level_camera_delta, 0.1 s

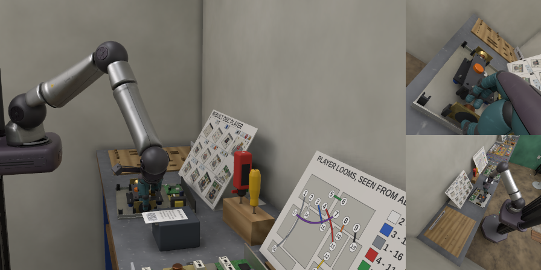R -178 508 1343, -5 98 20, -21 -20 96, 26, tips 15 24 124, 24 67 125, 6 64 124, -10 43 56, -22 41 51. Base. Camera 1368, 0 21 98, 100 -1 0

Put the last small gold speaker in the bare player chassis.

R500501501500500500502t500500500i500500500m501506502r500499500l501499501 B500500500
